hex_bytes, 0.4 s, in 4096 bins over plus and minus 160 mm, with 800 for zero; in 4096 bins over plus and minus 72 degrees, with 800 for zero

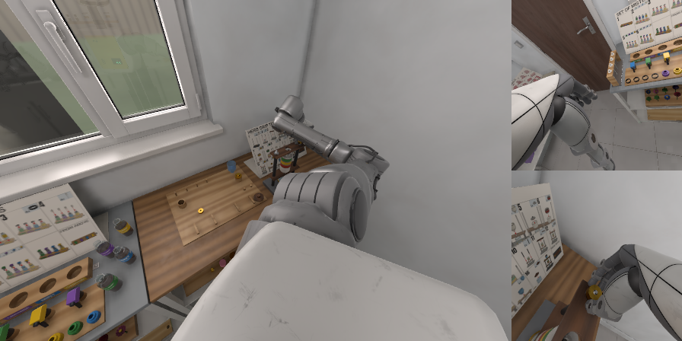R 224 497 732, 0 100 0, 83 0 55, 23, tips 15 30 134, 27 68 136, 6 70 136, -11 46 60. L -572 402 -388, 0 100 0, 91 0 -41, 104, tips 9 10 133, 25 -112 135, 6 -113 135, -11 -113 131. Base. Head -66 44. Camera 774, 0 70 72, 100 0 0

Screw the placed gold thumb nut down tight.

7F67FE7FA80C80442CB527F17CB8018048348048008428028008008007FC8087FF800800800000800800800800800800800800800800800800800800800800800
